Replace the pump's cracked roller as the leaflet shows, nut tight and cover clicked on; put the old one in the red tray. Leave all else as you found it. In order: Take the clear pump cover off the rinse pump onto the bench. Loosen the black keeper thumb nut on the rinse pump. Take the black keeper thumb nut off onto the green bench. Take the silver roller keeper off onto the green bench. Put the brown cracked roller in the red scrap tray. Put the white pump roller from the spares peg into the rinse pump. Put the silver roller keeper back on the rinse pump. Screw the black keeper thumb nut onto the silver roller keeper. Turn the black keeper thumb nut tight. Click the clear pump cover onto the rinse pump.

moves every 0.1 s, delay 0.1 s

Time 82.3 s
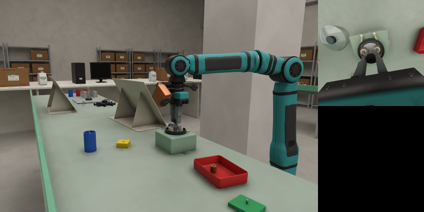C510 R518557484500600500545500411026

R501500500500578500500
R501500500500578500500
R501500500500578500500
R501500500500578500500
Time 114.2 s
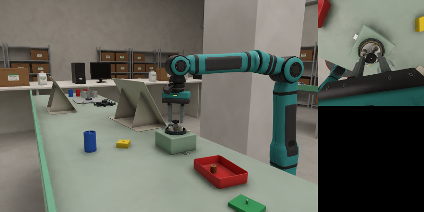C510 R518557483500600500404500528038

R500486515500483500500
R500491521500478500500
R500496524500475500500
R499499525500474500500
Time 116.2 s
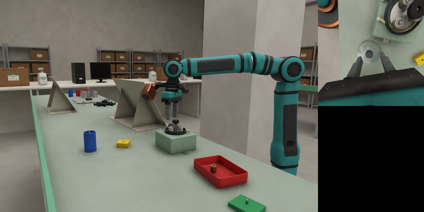C510 R515561517500600500444500417051

hold
hold
hold
hold
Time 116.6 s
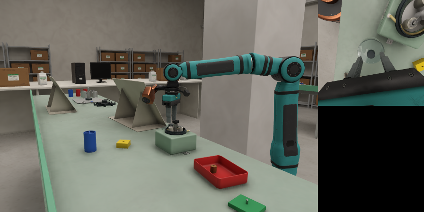C510 R515564519500600500454500411051

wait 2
R501506499501500500494
R500513499
R500519499
R501519500
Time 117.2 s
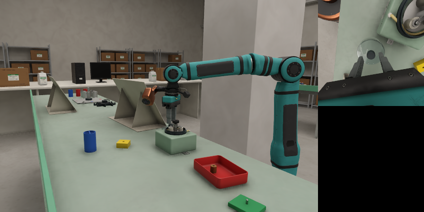C510 R515567519500600500454500411045

R502513500
hold
hold
hold
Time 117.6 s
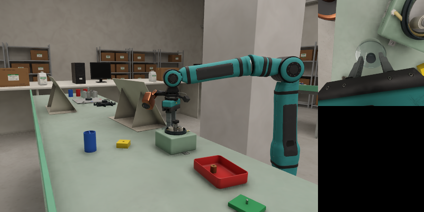C510 R515571519500600500454500411045

R501499500500500500460
R501499500500500500460
R501499500500500500460
R501499500500500500475
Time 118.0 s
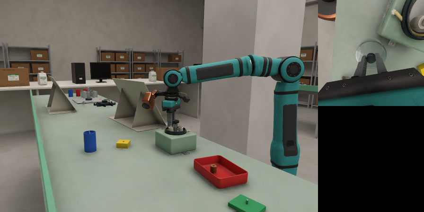C510 R515571519500600500454500411025

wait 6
R501500500
hold
hold
R501490500500497500500
R501478499500492500500
R501462497500486500500
R501450494500480500500
R502444489500477500500
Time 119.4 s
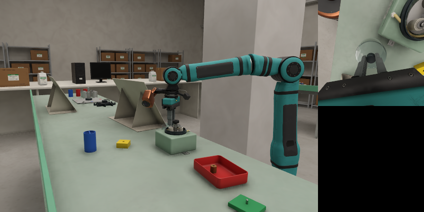C510 R515567519500600500460500408025

R502442484500475500500
R503443478499475500500
R503446473499474500500
R503451465499474500500
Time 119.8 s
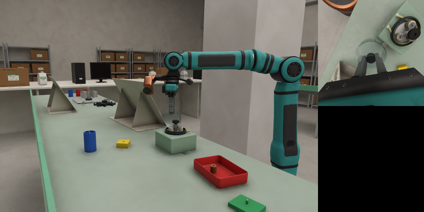C510 R515549515500600501485501401025

R504457459500474500500
R504467451500474500500
R505478447500475499500
R505495445500475499500
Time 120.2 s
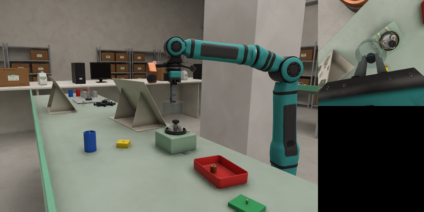C510 R516536503499600500513501401025

R504511448499475500500
R504527459499477500500
R503537473499480500500
R502539486499487500500
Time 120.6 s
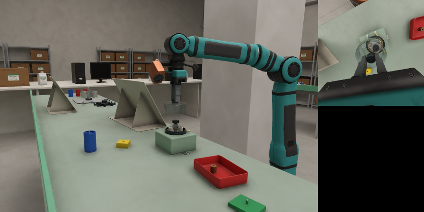C510 R517537487500600501539501408025

R501534494
R501522499
R502511500
hold
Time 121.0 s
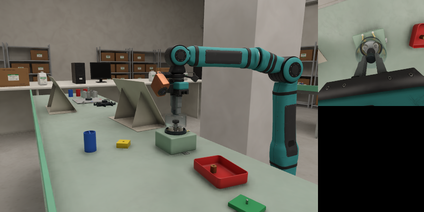C510 R518548484500600500549500413025

hold
R501500500
hold
hold
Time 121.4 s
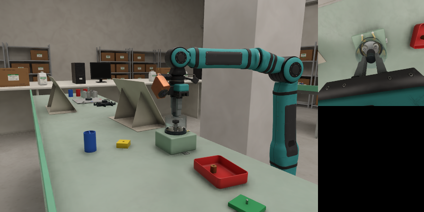C510 R518549484500600500549500413025

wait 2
R501501501
R501504501
R501507501
R501509500
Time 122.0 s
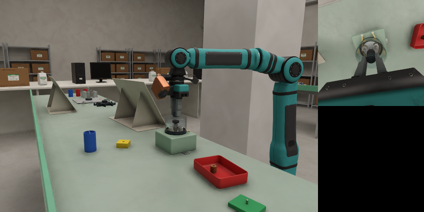C510 R518550484500600500549500413025

R501509500
R501510500
R500513500
R500513500
